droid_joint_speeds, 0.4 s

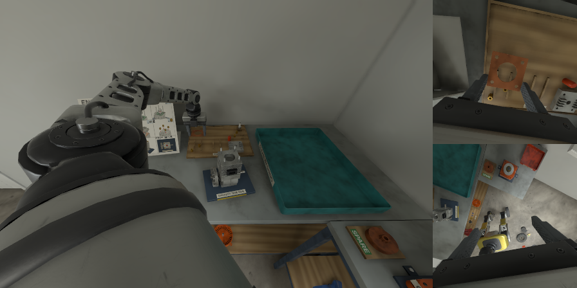R joints 159 38 -122 91 -39 107 -134, 346 -208 541, 0 0 -100, 0 -100 0, 110. L joints 75 76 -104 56 104 -62 29, 381 625 72, 4 1 -100, 78 -62 3, 71. Torso joints 474. Base. Head 53 42. Camera 91 67 554, 45 59 -67, 80 -60 0

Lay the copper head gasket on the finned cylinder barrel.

[0.00, 0.00, 0.00, 0.00, 0.00, 0.00, 0.00, 0.00, 0.39, 0.49, 0.28, 1.01, -0.44, -0.47, -0.39, 0.38, 0.000, 0.000, 0.000, 0.000, 0.00, 0.00]
